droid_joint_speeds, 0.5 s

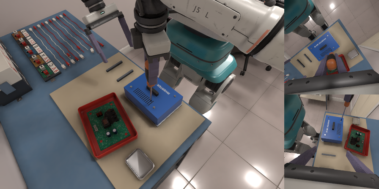R joints 76 70 -63 126 111 -79 -34, 351 -169 173, 0 50 -87, 100 0 0, 127. L joints 110 25 -83 101 111 -101 -129, 393 69 247, 0 -1 -100, 48 88 -1, 29. Torso joints 318. Base. Camera 615 302 614, -35 -45 -82, -74 67 -5

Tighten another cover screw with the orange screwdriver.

[0.00, 0.00, 0.00, 0.01, -0.01, 0.00, 0.01, 0.01, 0.09, -0.67, -0.10, -0.55, 0.05, 0.12, 0.85, 1.00, 0.003, 0.000, 0.000, 0.000]
